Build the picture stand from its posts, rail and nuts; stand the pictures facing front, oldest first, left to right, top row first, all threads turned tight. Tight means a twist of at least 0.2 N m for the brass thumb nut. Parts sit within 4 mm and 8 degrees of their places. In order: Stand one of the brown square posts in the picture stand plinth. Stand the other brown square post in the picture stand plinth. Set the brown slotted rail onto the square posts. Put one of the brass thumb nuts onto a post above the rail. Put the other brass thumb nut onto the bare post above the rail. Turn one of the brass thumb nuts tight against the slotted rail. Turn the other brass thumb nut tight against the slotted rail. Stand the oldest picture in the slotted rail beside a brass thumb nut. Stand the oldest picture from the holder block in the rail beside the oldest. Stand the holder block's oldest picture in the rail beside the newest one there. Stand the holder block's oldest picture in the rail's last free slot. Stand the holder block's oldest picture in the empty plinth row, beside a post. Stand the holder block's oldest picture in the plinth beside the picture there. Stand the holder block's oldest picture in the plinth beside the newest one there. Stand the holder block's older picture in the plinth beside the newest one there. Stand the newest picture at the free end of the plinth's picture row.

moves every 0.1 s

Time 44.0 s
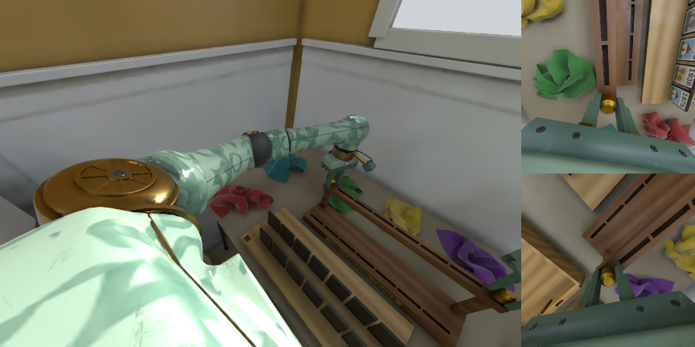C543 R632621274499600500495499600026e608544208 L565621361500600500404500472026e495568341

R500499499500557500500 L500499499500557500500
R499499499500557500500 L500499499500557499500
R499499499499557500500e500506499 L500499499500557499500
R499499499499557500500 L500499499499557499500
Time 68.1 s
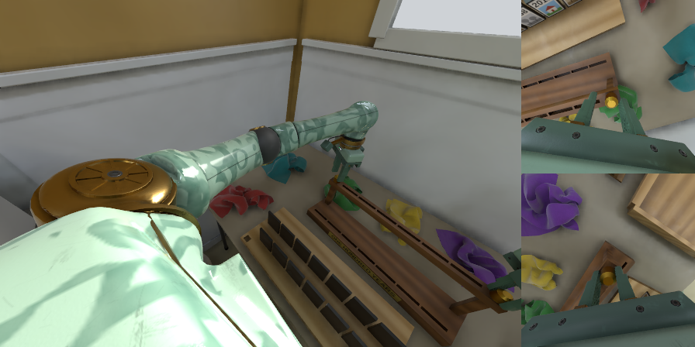C543 R632622274500600501485501401026e609552206 L569613364500600500494500600040e500564339

L502499502501449500500
L502499502501449500500
L502499502500449500500
L503499501500449500500
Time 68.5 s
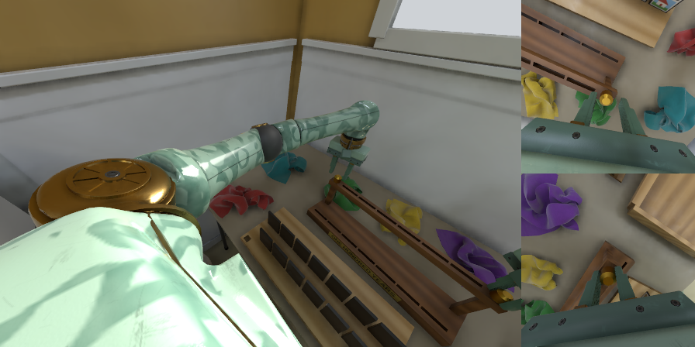C543 R632622274500600501485501401026e609552206 L570613365500600500422500562040e502563339

L503499501500448500500
L503499501500449500500
L502500502500449500500
L502501502500452500500
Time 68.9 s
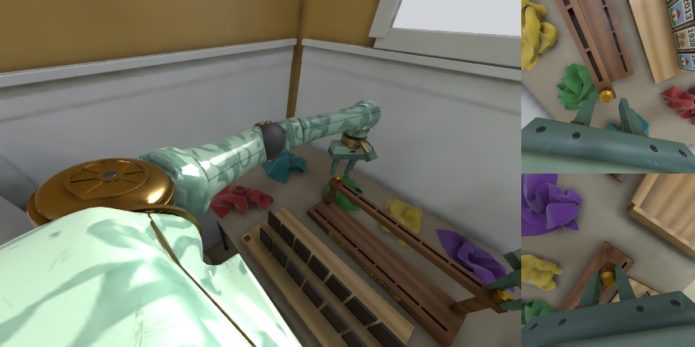C543 R632622274500600501485501401026e609552206 L571613366500600500400500502040e503561339

L502505501500462500500
L501511500500474501500
L500516500500487500500
L500517500500496500500
